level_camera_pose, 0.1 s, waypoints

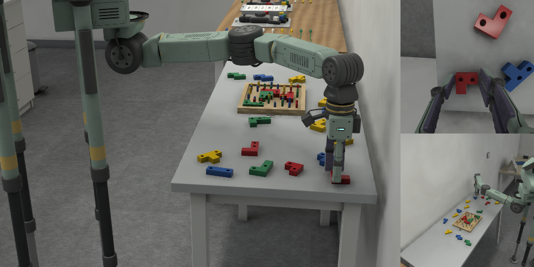R 305 634 1268, 0 100 0, 11 0 99, 48. Base. Camera 662, -1 39 92, 100 2 0
R576659567500600500511500599048 B500500500

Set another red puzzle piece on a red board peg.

R576659567500600500511500599036 B501500501
